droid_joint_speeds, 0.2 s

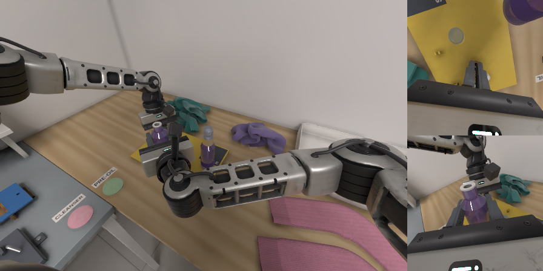R joints 74 -4 -104 105 -12 -71 -85, 402 220 1002, 76 63 -15, 64 -77 0, 43. L joints 101 43 -123 78 -60 72 70, 482 258 891, -18 -19 -97, -72 70 0, 4. Torso joints 410. Base. Head 15 42. Camera 121 21 1290, 72 19 -67, 25 -97 0

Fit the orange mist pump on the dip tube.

[0.00, 0.00, 0.00, 0.00, 0.00, 0.00, 0.00, 0.70, 0.00, 0.00, 0.00, -0.01, 0.00, 0.01, -0.01, 0.99, 0.000, 0.000, 0.000, 0.00, 0.00, 0.00]
